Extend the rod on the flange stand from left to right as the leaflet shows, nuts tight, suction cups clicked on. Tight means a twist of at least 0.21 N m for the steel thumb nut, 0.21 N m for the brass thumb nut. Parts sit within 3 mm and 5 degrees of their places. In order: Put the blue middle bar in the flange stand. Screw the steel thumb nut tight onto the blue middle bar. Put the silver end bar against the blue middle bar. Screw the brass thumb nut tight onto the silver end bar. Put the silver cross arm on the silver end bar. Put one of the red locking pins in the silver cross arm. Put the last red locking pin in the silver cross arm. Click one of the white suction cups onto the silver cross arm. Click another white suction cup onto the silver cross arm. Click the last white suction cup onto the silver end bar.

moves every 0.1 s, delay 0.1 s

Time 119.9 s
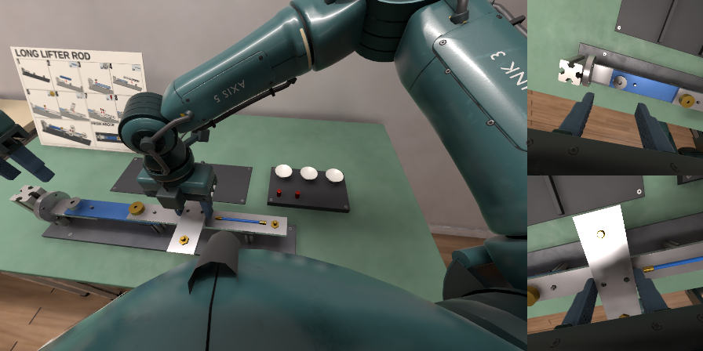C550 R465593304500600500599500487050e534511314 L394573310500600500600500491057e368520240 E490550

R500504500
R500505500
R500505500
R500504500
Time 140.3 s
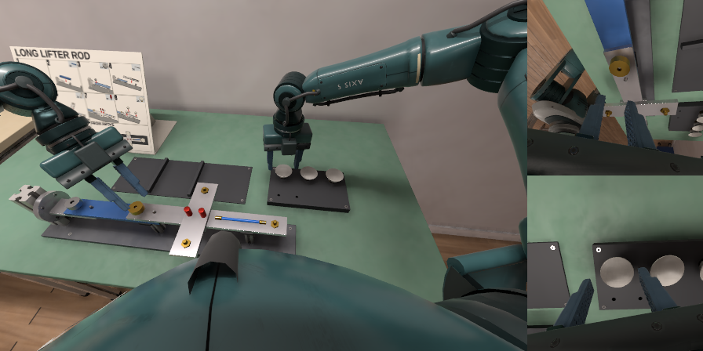C550 R516605347500600501600500504062e578522317 L442584303545584472552500585028e375518259 E490550

L525505498496484492500
L526505499497483492500e497505497
L526505499498483492500e497504496
L525505499498484492500e497505496
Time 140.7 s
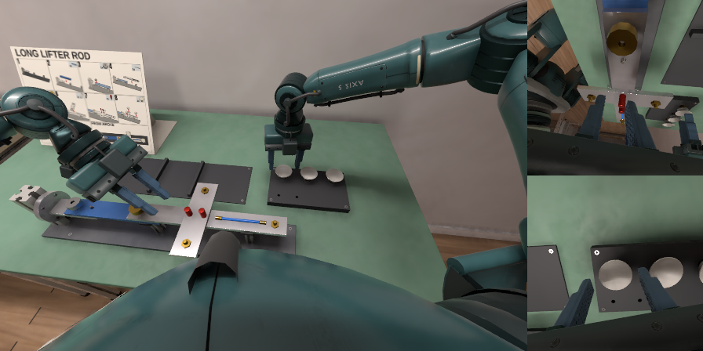C550 R516606348500600501600500503062e578522317 L454587302561577481530500595028e374521258 E490550

L522504500498486492500
L517503501499489494500
L511502500500492496500
hold
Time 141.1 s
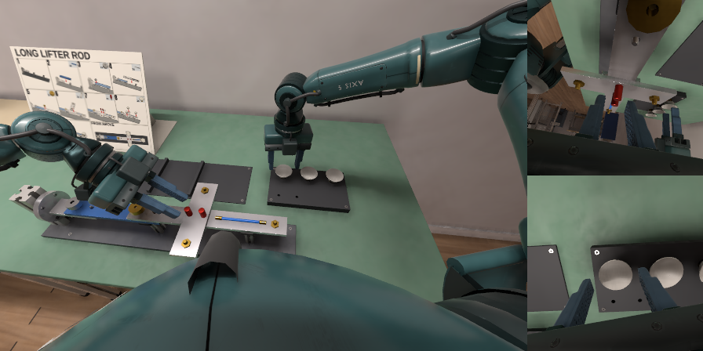C550 R516606347500600501600500503062e578522317 L462588302570571491512500599028e373523257 E490550

hold
hold
R500508499 L503504501
R500515499 L505509501
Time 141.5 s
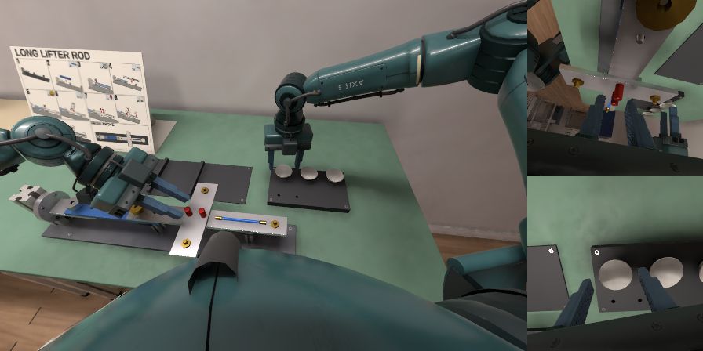C550 R516608347500600501600500503062e578523317 L462589302570571492512500599028e373523258 E490550

R500516499 L505511501
R500512500 L503511500
R500507500 L501509500
L500507500499500500500
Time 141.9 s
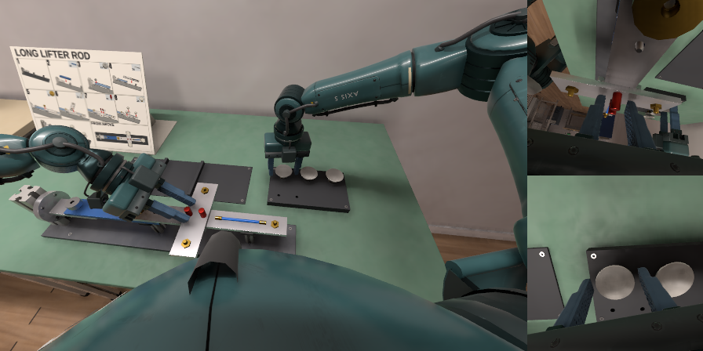C550 R516612347500600501600500503062e577526318 L463593302570571491512500599028e374524260 E490550

L500506501
L500505500
L500508500500500500500
L500509500
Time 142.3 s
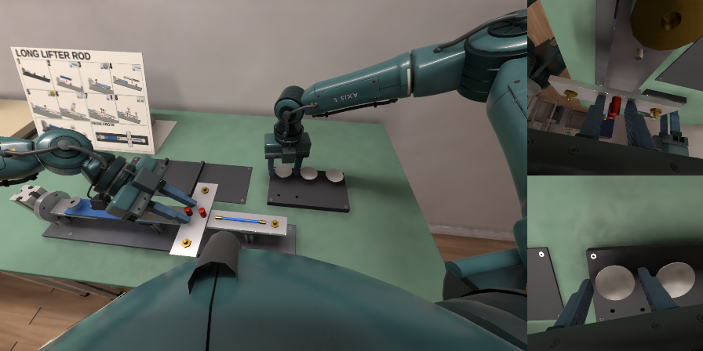C550 R516612347500600501600500503062e577526318 L463594302571570491512500599028e374525261 E490550

L500510500
hold
hold
hold
hold
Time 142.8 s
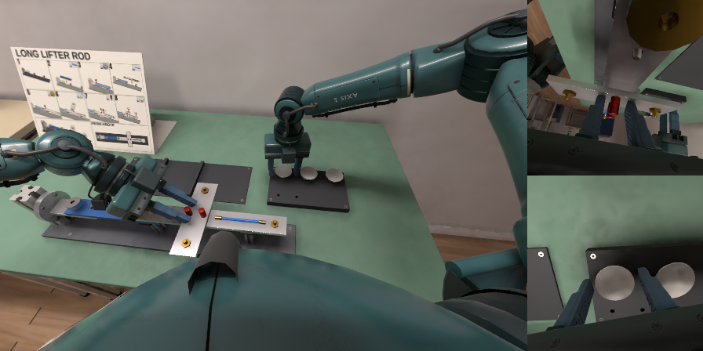C550 R516612347500600501600500503062e577526318 L464594303571569491512500599028e374526261 E490550

hold
hold
R499500502
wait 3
R500501500500499500460
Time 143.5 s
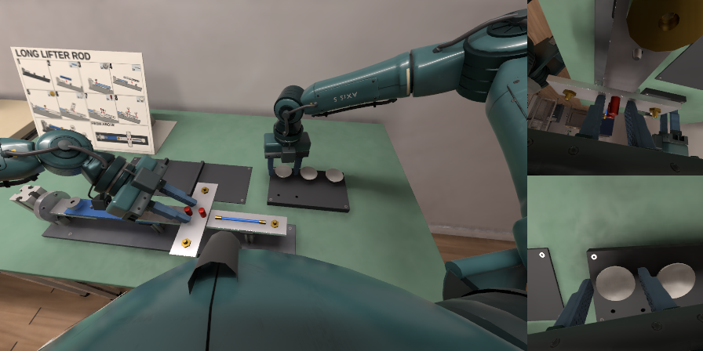C550 R516612348500600501600500503062e577526318 L464594303572569491512500599028e373526261 E490550

R500501501500499500460
R500500501500500499460
R499500501500501499460
R499500501500500500490
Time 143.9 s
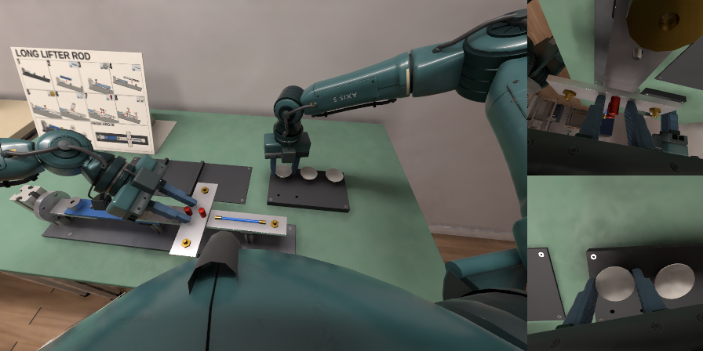C550 R516612348500600501600500503047e577526318 L464594303572569491512500599028e374526261 E490550

R500500501500500500490
R500498500499500500490
R499493500
R498487500500500500500
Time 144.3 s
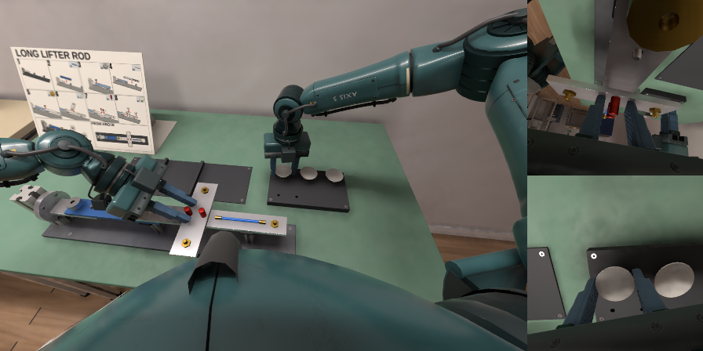C550 R516611348500600501600500504047e577525318 L464594303572569491512500599028e373526261 E490550

R497482497
R491481490500501500500e497485498
R482481479500503500500
R474481469
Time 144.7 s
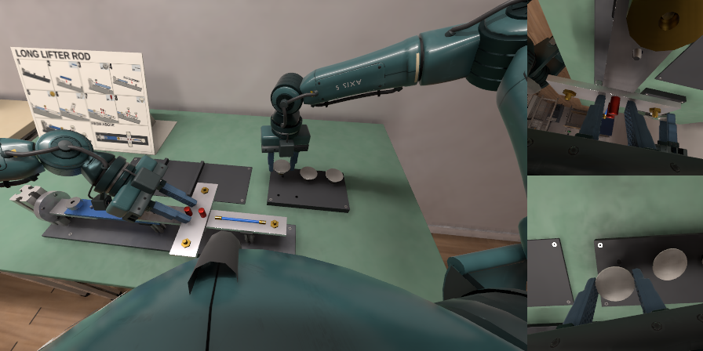C550 R510602341500600502600500501047e576519317 L464594303572569491512500599028e374526261 E490550

R471481465499503500500
R470481463499503500500
R470481463499503500500
R469481463500503500500
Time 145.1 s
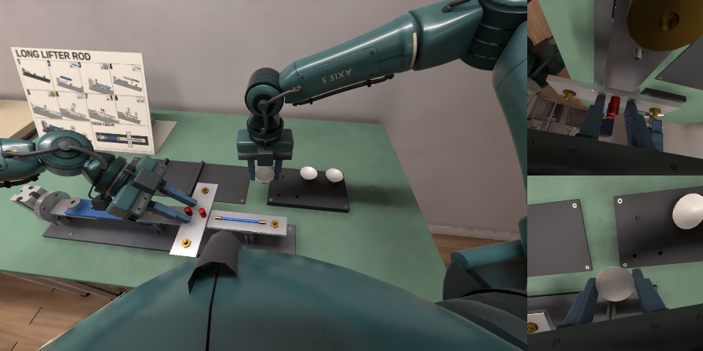C550 R499594327500600501600500497047e568513317 L464594303572569491512500599028e374526261 E490550

R469481463499503500500
R470481464499503500500
R470481464500503500500e468482493
R469482463500503500500
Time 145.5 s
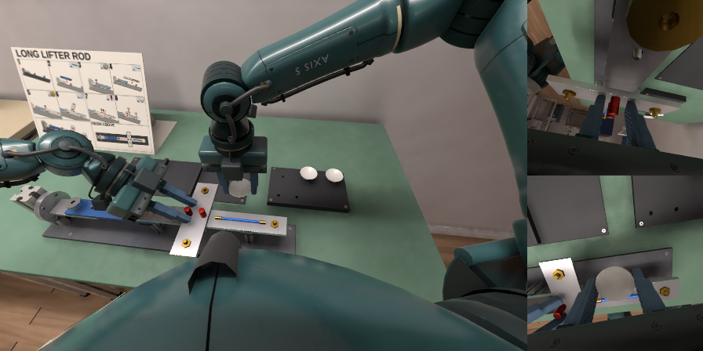C550 R485586311500600501600500493047e555506316 L464594303571569491512500599028e373526261 E490550

R468483463499502500500
R469490463499502500500
R469502463500503500500
R472509467500503500500
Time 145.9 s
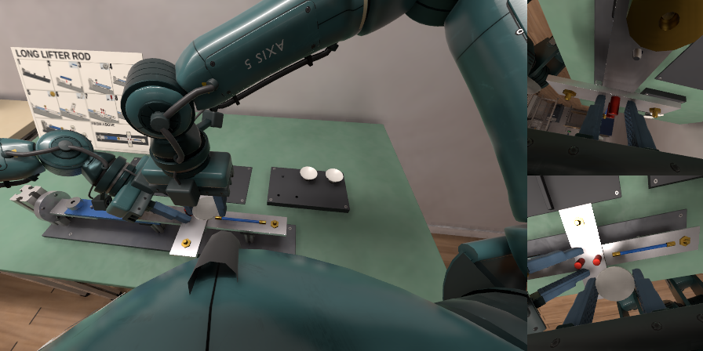C550 R470583293500600502599500488047e539502312 L464594303572569491512500599028e374526261 E490550

R476510473499502500500
R483508480
R488506487500501500500
R493503493
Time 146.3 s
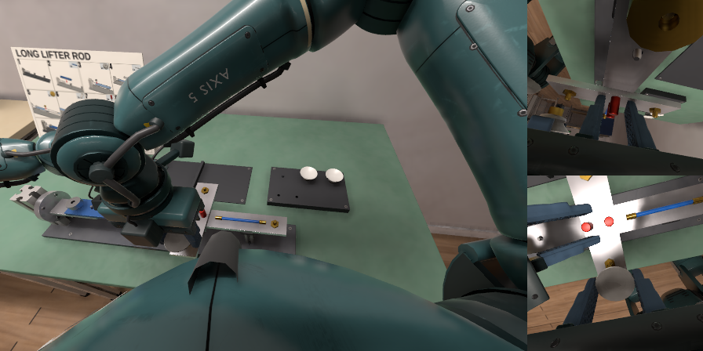C550 R463585285501600501599499486047e528503309 L464594303572569491512500599028e374526261 E490550

hold
hold
hold
R500501501
hold
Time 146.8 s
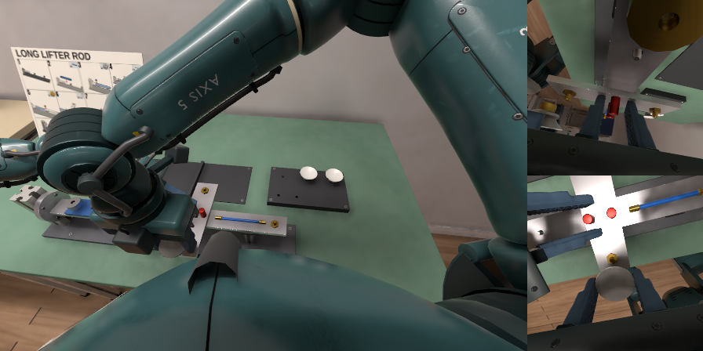C550 R463586284501600501599500486047e527503308 L464594303572569491512500599028e373526261 E490550

R500502501
hold
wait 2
R500500502
R500500505
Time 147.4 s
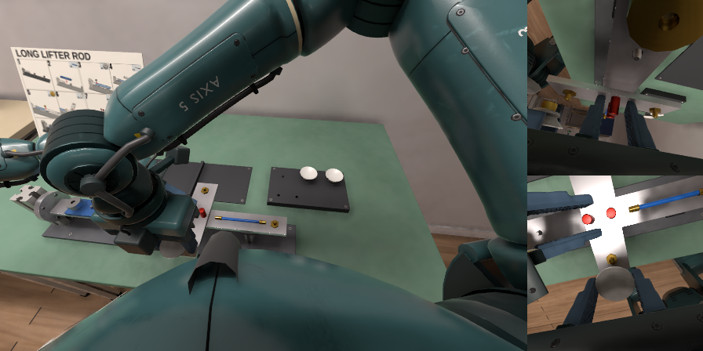C550 R463586284501600501599500486047e527503309 L464594303572569491512500599028e374526261 E490550

R500501507
R500501507
R500501506500500501500
R500501506
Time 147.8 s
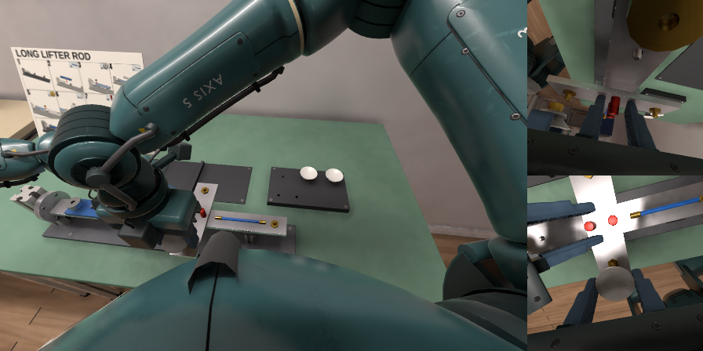C550 R463586287500600501599500486047e528504309 L464594303572569491512500599028e374526261 E490550

R500501506
R500502506
R500503504
R499505502
